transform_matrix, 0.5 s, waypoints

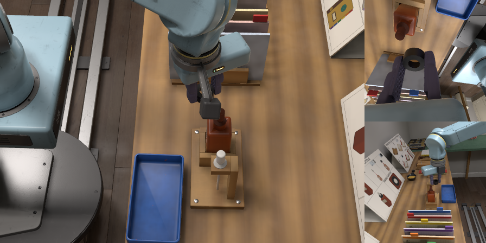R 477 -207 177, 1 0 -100, -90 -43 -1, 29. Camera 478 -727 866, -2 56 -83, 100 3 0
matrix: 0.433 -0.901 0.007 0.477 -0.901 -0.433 0.001 -0.207 0.002 -0.007 -1.000 0.177; gripper: 0.029

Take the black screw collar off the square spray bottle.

matrix: -0.495 -0.869 0.005 0.409 -0.869 0.495 -0.002 -0.165 -0.001 -0.006 -1.000 0.133; gripper: 0.000
